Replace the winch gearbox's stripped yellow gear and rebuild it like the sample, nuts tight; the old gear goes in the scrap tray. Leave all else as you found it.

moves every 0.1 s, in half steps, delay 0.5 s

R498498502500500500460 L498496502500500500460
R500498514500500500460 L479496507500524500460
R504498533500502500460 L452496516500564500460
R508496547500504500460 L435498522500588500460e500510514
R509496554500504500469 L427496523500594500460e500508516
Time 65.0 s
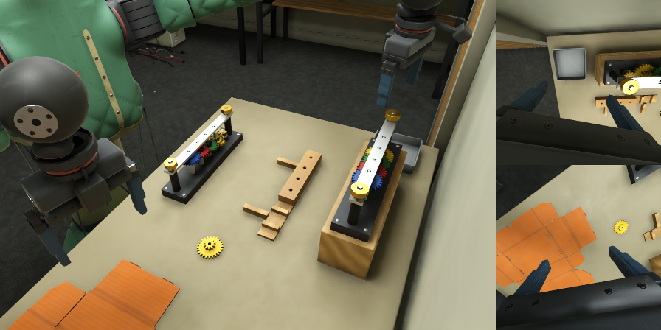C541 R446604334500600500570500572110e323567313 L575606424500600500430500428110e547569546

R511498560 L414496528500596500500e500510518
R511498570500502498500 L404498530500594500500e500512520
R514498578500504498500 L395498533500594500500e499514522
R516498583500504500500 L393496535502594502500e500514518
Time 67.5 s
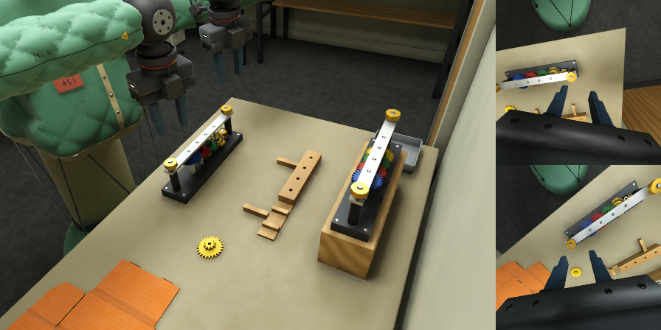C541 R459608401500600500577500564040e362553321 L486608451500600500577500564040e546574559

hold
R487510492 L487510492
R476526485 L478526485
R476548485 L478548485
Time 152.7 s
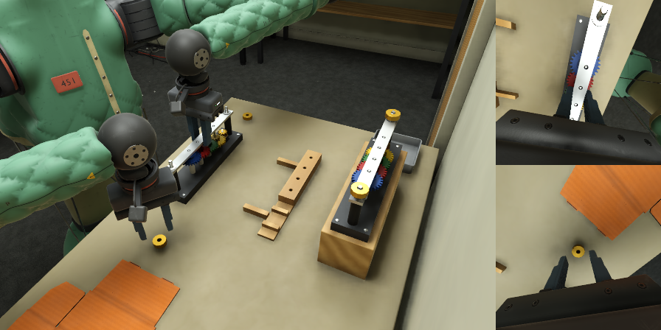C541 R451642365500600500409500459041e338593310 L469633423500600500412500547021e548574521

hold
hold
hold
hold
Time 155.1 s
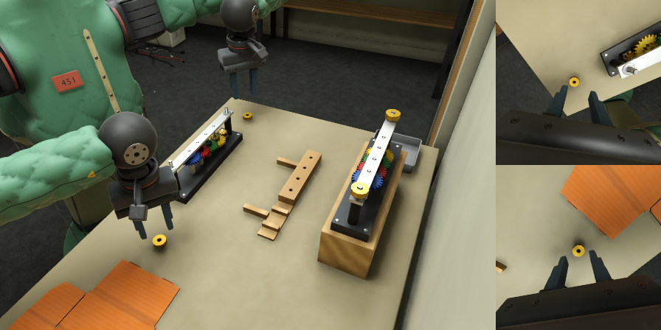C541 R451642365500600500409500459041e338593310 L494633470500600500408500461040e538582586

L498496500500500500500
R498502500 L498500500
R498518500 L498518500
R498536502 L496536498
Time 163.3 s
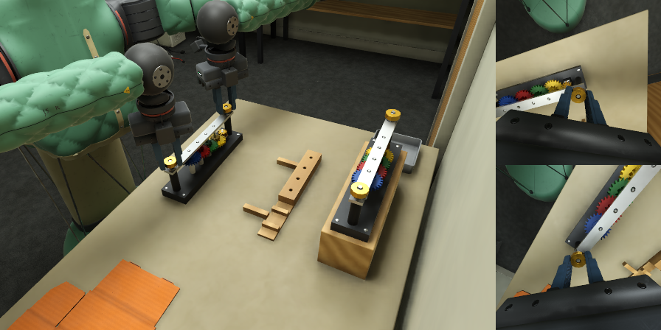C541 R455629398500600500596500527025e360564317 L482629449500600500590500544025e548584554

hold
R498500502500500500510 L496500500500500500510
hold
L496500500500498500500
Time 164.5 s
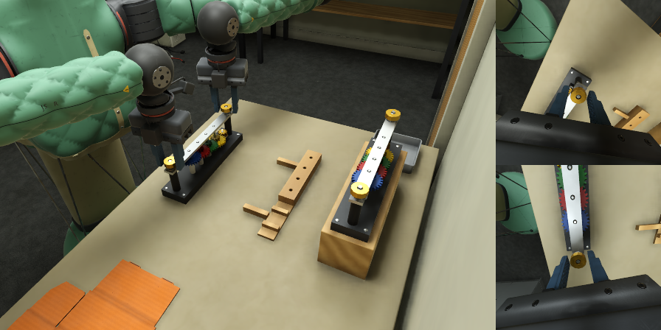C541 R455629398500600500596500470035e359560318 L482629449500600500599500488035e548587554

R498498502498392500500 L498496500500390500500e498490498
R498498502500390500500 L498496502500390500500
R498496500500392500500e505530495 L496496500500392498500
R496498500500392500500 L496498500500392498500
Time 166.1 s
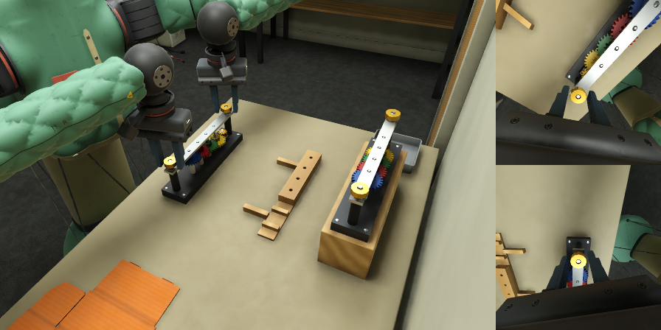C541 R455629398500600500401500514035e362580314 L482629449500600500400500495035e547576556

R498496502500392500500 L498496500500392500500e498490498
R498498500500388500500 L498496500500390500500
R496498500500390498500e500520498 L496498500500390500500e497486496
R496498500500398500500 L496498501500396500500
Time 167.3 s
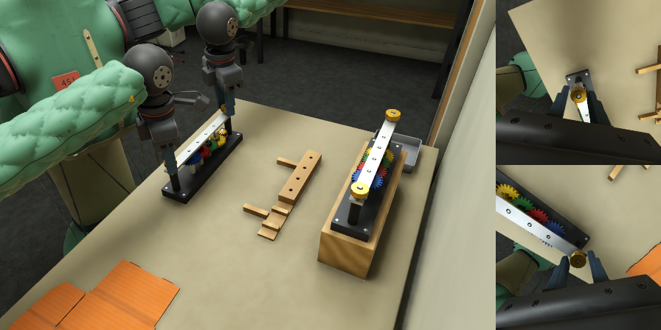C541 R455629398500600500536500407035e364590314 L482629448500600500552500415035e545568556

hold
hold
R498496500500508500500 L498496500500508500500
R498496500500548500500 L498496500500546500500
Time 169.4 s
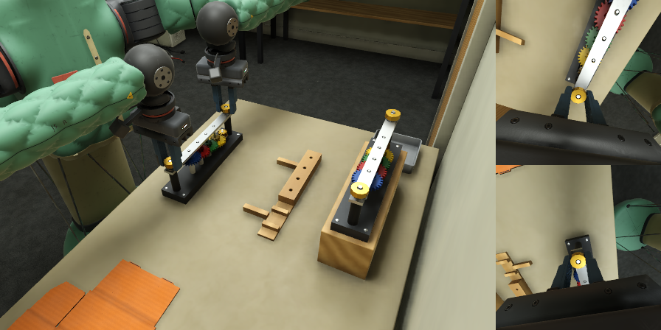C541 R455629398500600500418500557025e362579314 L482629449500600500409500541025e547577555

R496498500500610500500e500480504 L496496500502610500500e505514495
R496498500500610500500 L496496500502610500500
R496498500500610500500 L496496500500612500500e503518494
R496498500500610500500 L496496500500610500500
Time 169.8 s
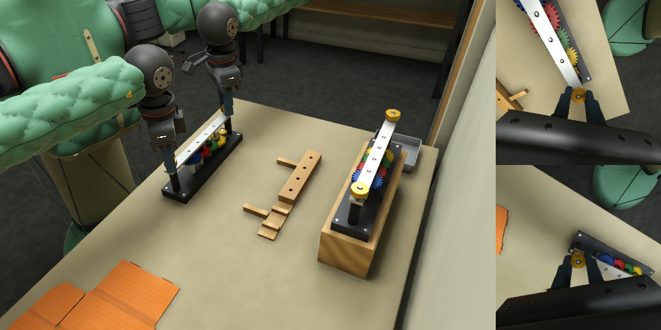C541 R455630398500600500488500599025e361575315 L482629449500600500470500595025e547579555

R496498500500610500500e501478506 L496496500500608500500e503514494
R496498500500610500500 L496496500500610500500
R496498500500608500500 L496496500500610500500e502514496
R498498500500602500500 L496496500502604500500
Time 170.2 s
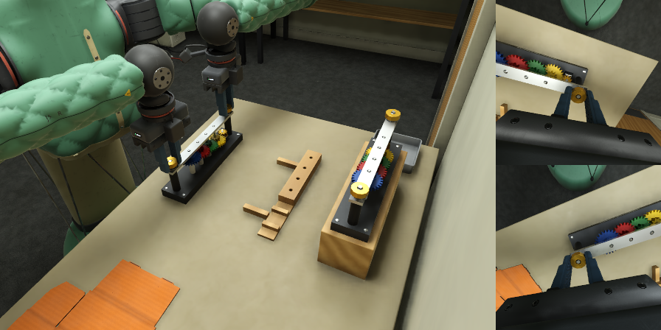C541 R455630398500600500566500575025e360569316 L482629448500600500551500586025e548582554

R498498500500562500500 L496496500500562500500
R498498500500522500500
hold
L496496500500500500500
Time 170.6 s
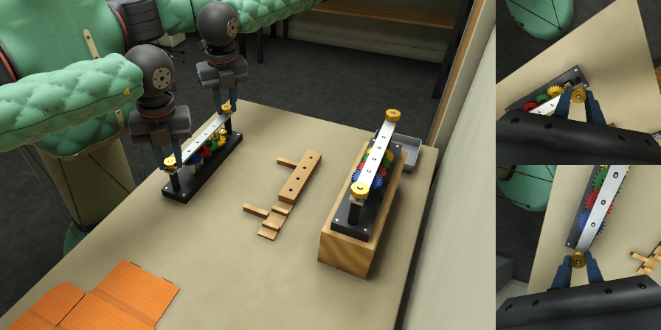C541 R455630398500600500600500501025e359564317 L482629448500600500598500520025e548585554

R498498500500500500510 L496496500500500500510
hold
hold
hold
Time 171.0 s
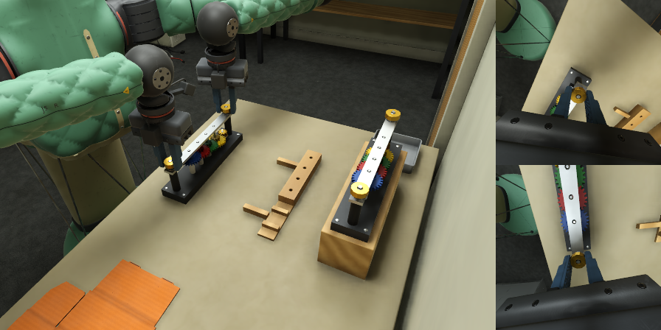C541 R455630398500600500593500464025e359561318 L482629448500600500598500482025e548587554

R498496502500492500500 L498498502500492500500
R496496501500452500500e504510499 L498498502500454500500
R496498501500412500500 L498498500500412500500e500494500
R496498500500394500500 L498496500500392500500
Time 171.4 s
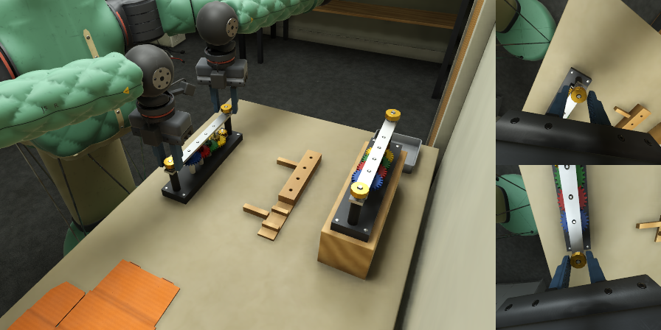C541 R455630398500600500593500464035e359561318 L482629448500600500598500481035e549587553

R498498500500392500500 L498496500500392500500e498490500
R498498500500392500500 L498498500500392498500
R498498500500390500500e507528495 L496496500500390498500
R498498500500390500500 L496496500500390500500
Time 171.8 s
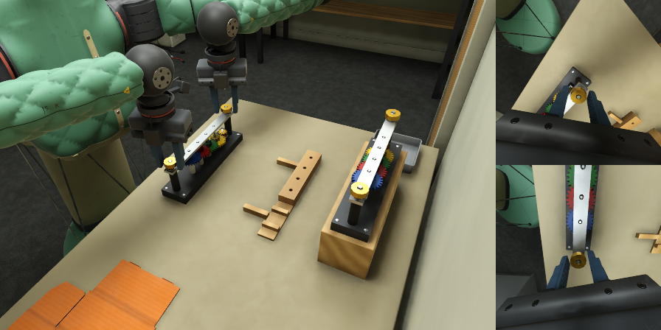C541 R455630398500600500599500488035e359562318 L482629449500600500600500506035e548586554

R498498502500392500500e507526495 L498498502500392500500e498490500
R498498502500388500500 L498498502500390500500
R498496500500388498500 L496496500500388500500e498486498
R496498500500390500500 L496498500500388500500
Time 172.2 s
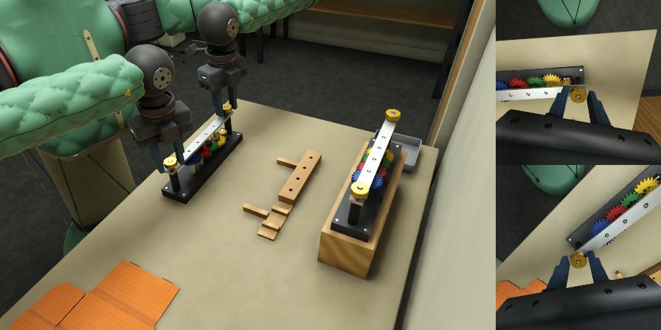C541 R455630398500600500576500565035e360568316 L482629448500600500562500578035e548584554

R496498500498392500500e504522497 L498496500500392500500
R498498502500392500500 L498498500500392500500
R498498502500390500500 L498496500500390500500e499490496
R498498500500390500500 L496496500500390500500
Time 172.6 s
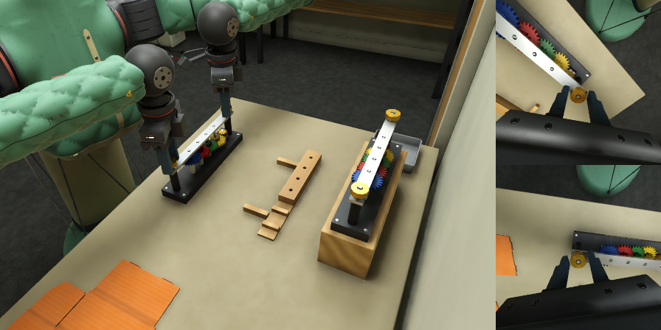C541 R455630398500600500502500600035e361572315 L482629449500600500484500599035e548581555

R498496500500390500500e504522499 L496496500500390500500e499488496
R498498500500388500500 L498498502502390500500
R498498500500390498500e502520498 L498496500500390500500
R498498500500392498500 L498498500500392498500
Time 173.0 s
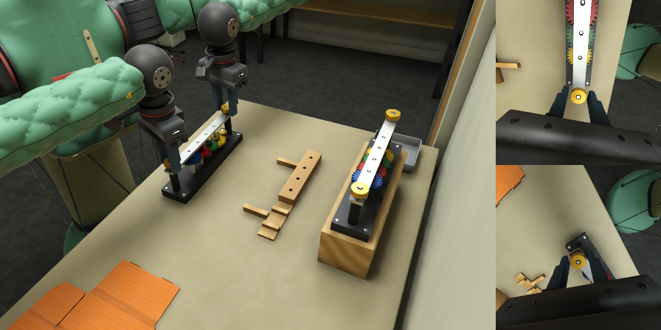C541 R455630398500600500428500569035e361577315 L482629448500600500416500554035e547578556

R496498501498392500500 L498496500500392498500e499486496
R496498501498392500500 L496496500500392500500
R498496500500388500500 L496496501500388500500
R498498500500390500500e504522499 L498498500500388500500e498488500
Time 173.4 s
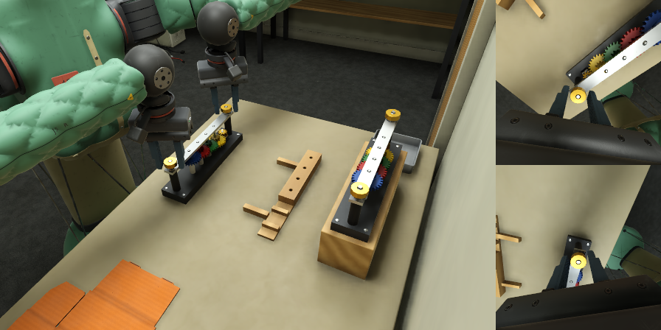C541 R455630398500600500400500491035e362582314 L482629448500600500404500473035e547575556

R498498500500392500500 L498498500500392500500
R496496500500392500500 L498496502500392500500
R496498500500398500500e502520500 L498496500500398498500e500488498
R498498502500436500500 L496498500500436498500
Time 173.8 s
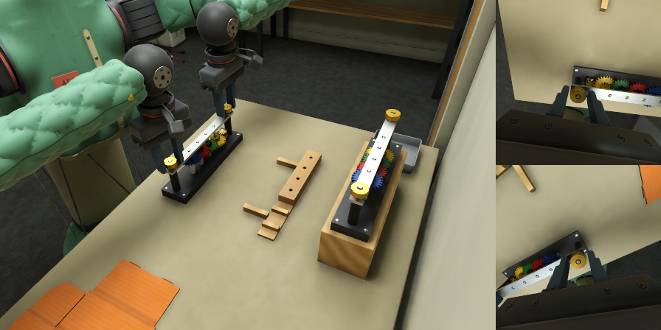C541 R455629398500600500448500414035e363587314 L482629449500600501465501406035e546572556

hold
R498498500
hold
R498498500500500498465 L498496500500500500465
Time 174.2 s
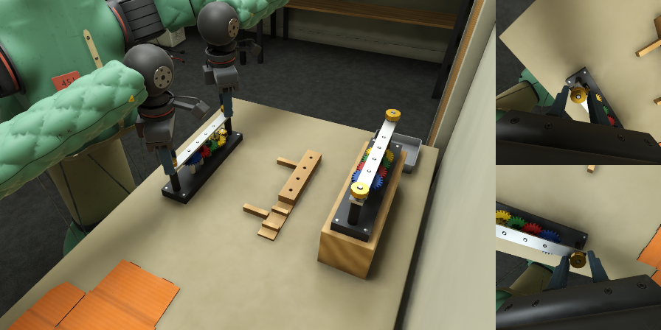C541 R455630398500600500517500401035e364590314 L482629449500600500535500406035e545569557

hold
R496498500500500500500
hold
R496498500500508500500 L498498500500508500500
R496498500500546500500 L498498500500546500500
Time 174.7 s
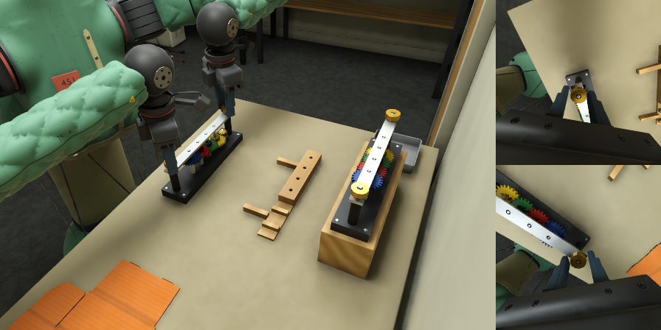C541 R455630398500600500535500406035e364590314 L482629448500600501552500415035e545568556

R496498500500588500500e498492500 L498498500500588500500
R496498500500606500500 L498498500500606500500e504516497
R496498500500610500500 L498498500500610500500
R496498500500614500500e498488500 L498498500500612500500
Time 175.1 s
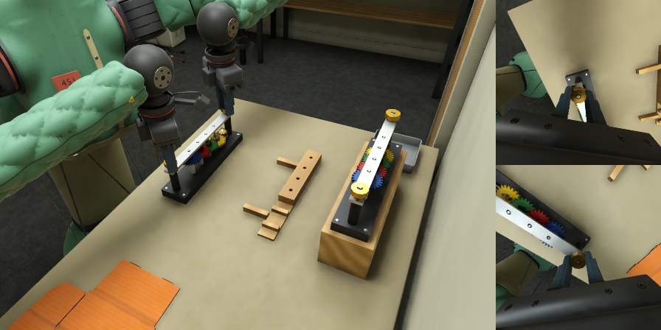C541 R455630398500600500536500407025e364590314 L482629448500600501552500415025e545568556

R496498500500612500500 L498498500500610500500
R496498500500612500500e498486502 L498498500500610500500e505516495
R496498500500610500500 L498498500500610500500
R496498500500608500500e496486500 L498498500500608500500
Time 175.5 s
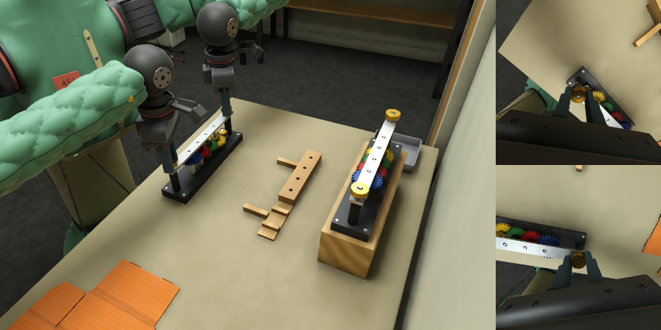C541 R455630398500600500482500402025e363588314 L482629448500600500500500400025e545570556

R498498500500610500500 L498498500502608500500e505516495
R498498500500610500500 L496498500502608500500
R498498500500610498500 L496498500500610500500e503514494
R498498500500610498500 L496498500500610500500
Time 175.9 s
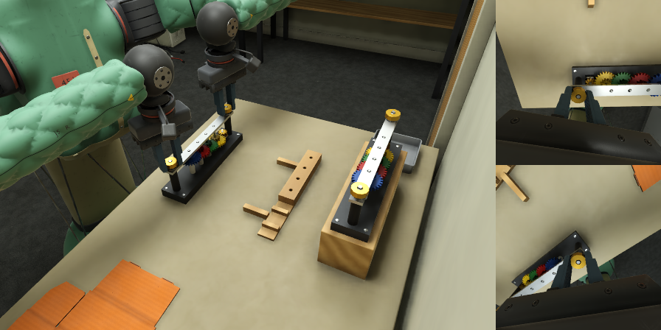C541 R455630398500600500414500449025e363584314 L482629449500600500425500434025e546573556

R498498500500610498500e498484502 L496498500500608500500
R498498500500610498500 L496498500500610500500
R498498500500610500500e498482502 L496498500500612500500e503516492
R498498500500608500500 L496498500502610500500
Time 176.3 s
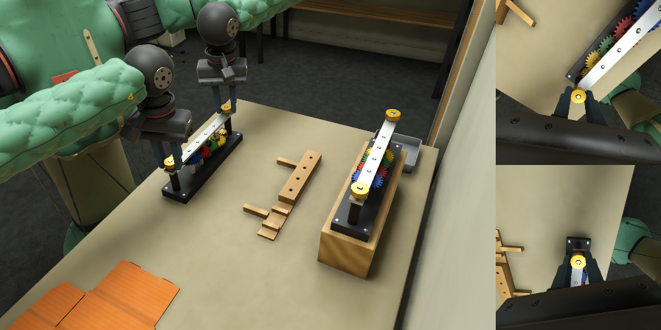C541 R455630398500600500404500529025e362580314 L482629449500600500401500511025e547576556

R498498500500610498500 L496498500502610500500
R498498500500608498500e500482504 L496498500500608500500e502516496
R498498500500612500500 L496498500500612500500
R498498500500610500500 L496498500502608500500e505514495
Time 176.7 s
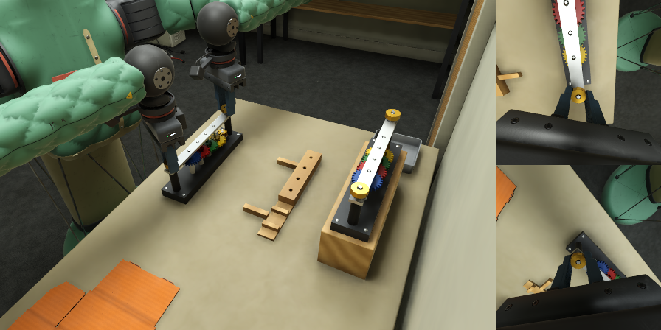C541 R455630398500600500467500595025e361575315 L482629449500600500451500587025e547580555

R498498500500612500500 L496498500502610500500
R498498500500608500500e501478506 L496498500502610500500
R498498500500608500500 L496498500502610500500e503514492
R498498500500612500500 L496498500500612500500
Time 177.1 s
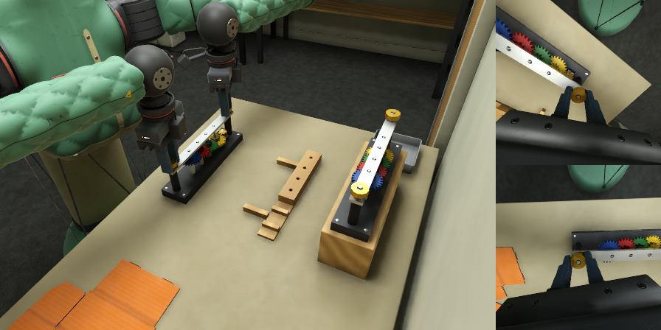C541 R455630398500600500539500592025e361571315 L482629448501600500522500598025e548582555

R498498500500600500500 L496498500500600500500
R498498500500564500500 L496498500500564500500e502512496
R496498500500522500500
L498498500500504500500
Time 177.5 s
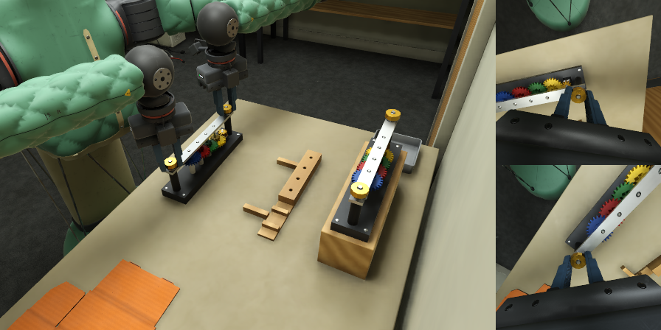C541 R455630398500600500594500533025e360566316 L482629448500600500587500550025e548585554

hold
hold
R498498500500498500510 L498498500500498500510
hold
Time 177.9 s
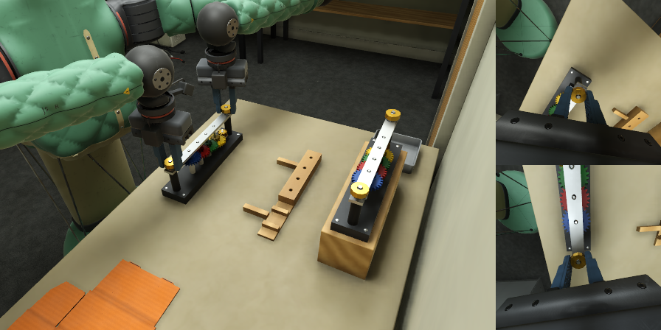C541 R455630398500600500593500464025e359561317 L482630448500600500598500482025e548587554

hold
hold
R496496501500492500500 L496496501500492500500
R496496500500454500500 L496496501500454500500
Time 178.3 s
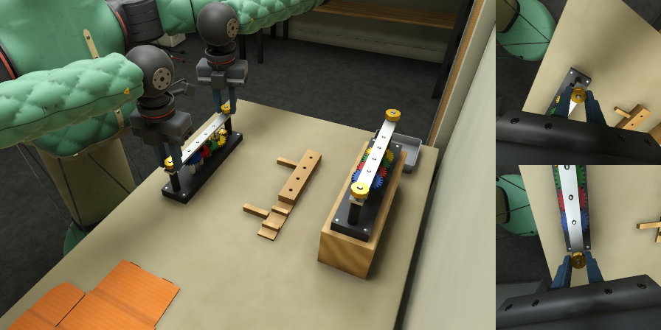C541 R455630398500600500593500463025e359561318 L482630448500600500598500481025e548587554

R498498500500412500500e505524495 L496496500500414500500e500492498
R498500500500394500500 L498498500500394500500
R498498500500390500500 L498498500500388500500e498492498
R498496500500390500500 L498498500500390500500
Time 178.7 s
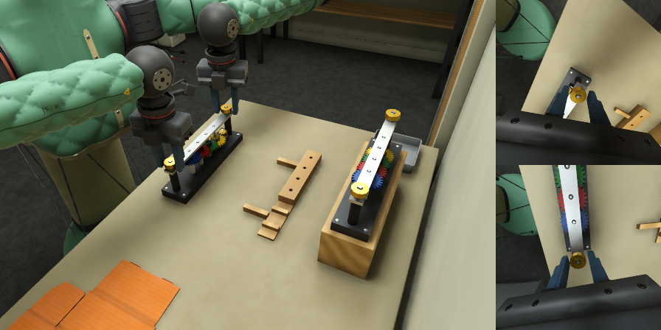C541 R455630398500600500593500464035e359562318 L482630448500600500598500482035e548587554

R496498501500388500500e505526495 L498496500500390498500e500488496
R496498501500390498500 L496496500500390498500
R498498502500390498500 L496496500500388500500e499490496
R498498500498392500500 L498498500500390500500
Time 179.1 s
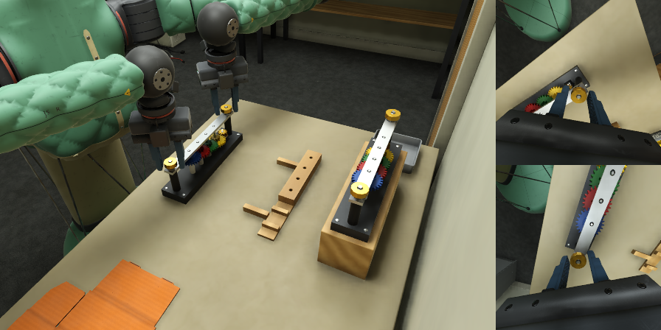C541 R455630398500600500598500518035e360565317 L482630448500600500593500536035e548585554

R498498500498388500500e508524497 L498498502500390500500e498490500
R498498500500390500500 L498498502500390500500
R496498500500390500500 L496496500500390500500
R496498500500390500500e506524497 L496496500500390500500e497490496
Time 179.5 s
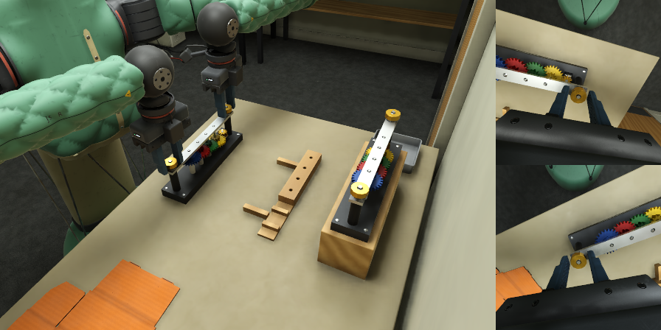C541 R455630398500600500552499586035e360570316 L482630448501600500535500594035e548582554

R498498500500392500500 L498496500500392500500
R498496502498388500500 L498496502500388500500
R498498502498390500500e508524499 L498498502500390500500e498490498
R498498500500392500500 L498498500500392500500
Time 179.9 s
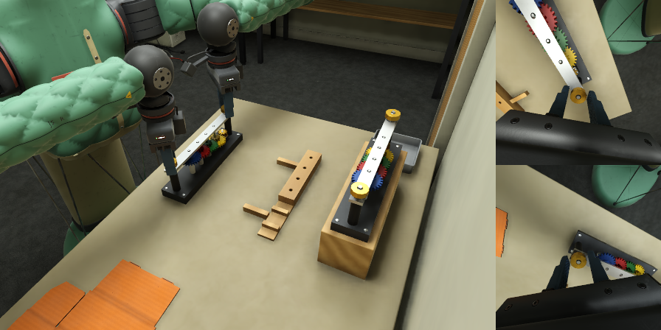C541 R455630398500600500472500596035e361575315 L482630449500600500454500589035e547580555

R498498500500392500500e504520499 L496496500500392500500
R498498500500388500500 L496498500500388500500e499490496
R498496502500390500500 L498496500500390500500
R496498501500388500500 L498496500500388500500e497486496
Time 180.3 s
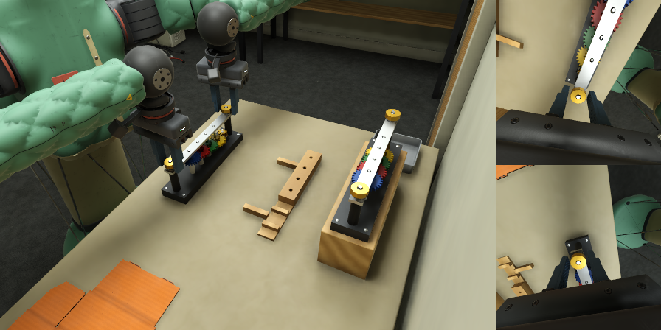C541 R455630398500600500409500542035e362580314 L482630449500600500403500525035e547577556

R496498500500390500500 L498498500500390500500
R498498500500390500500e500522496 L496496500500390498500
R498498500500392498500 L496496500500392500500
R498496500500390498500 L498498500500390500500e498490498
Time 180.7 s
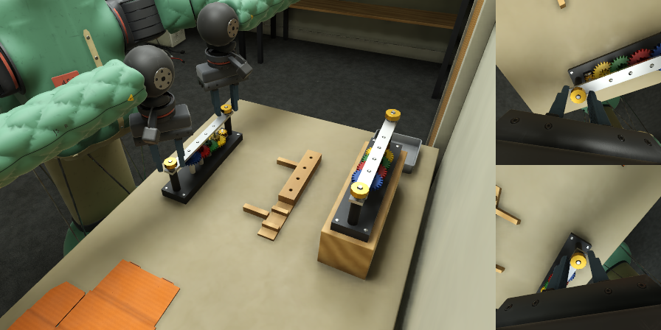C541 R455630398500600500407500462035e363583314 L482630448500600500416500446035e546574556

R498498500500398500500 L498498502500398500500
R498498500500436500500 L498496502500436498500
R498498500500478500500 L498496500500478500500
hold
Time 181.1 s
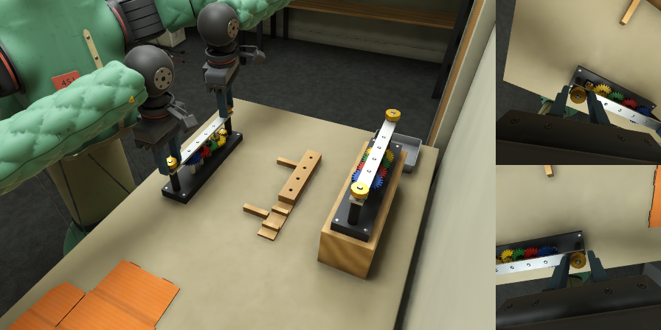C541 R455630398500600500466500406035e363588314 L482630448500600500484500401035e546571556

hold
hold
hold
L496498501
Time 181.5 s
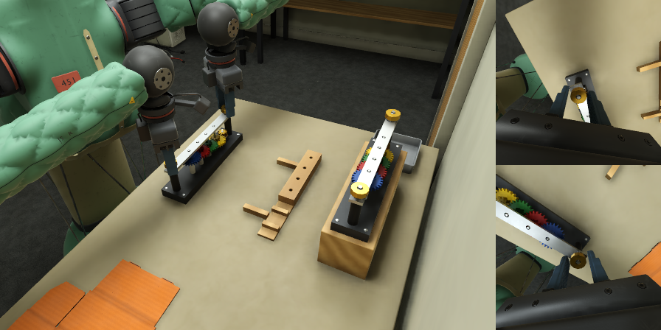C541 R455630398500600500534500406035e364591314 L482630449500600500551500414035e545568557

hold
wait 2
R496498501500500500465 L496498500500500498465
hold
hold
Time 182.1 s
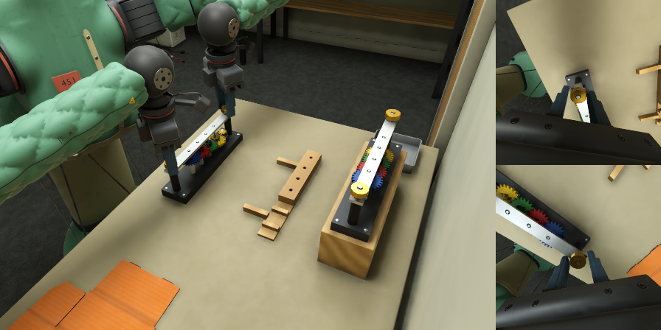C541 R455630398500600500536500407035e364591314 L482630449500600500552500415035e545569557

R498496500
hold
hold
R498496500500526500500e500498500 L498496502500526500500
R498496500500570500500 L498496502500570500500e502510496
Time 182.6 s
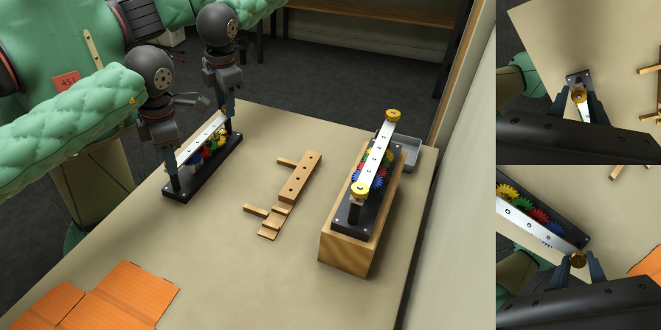C541 R455630398500600500536500407026e364591314 L482630449500600500552500415027e545568556

R498496500500600500500 L498496502500600500500
R498496500500610500500e496484500 L498496502500610500500
R498496500500610500500 L498496502500610500500
R498496500500608500500 L498496500500608500500e504514497
R498496500500610500500 L498496500502610500500
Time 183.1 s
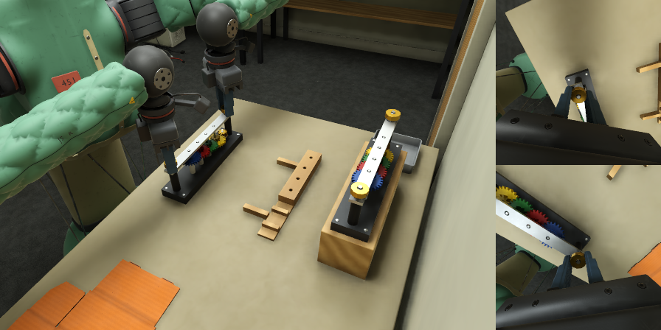C541 R455630398500600500529500404025e364591314 L482630448500600500546500411025e545569556

R498496500500612500500 L498496500502612500500
R498496500500610500500e498486502 L496496500500610500500e505516495
R498498500500608500500 L496496500500608500500
R498498500500608500500e500484502 L496496500502608500500e505514493
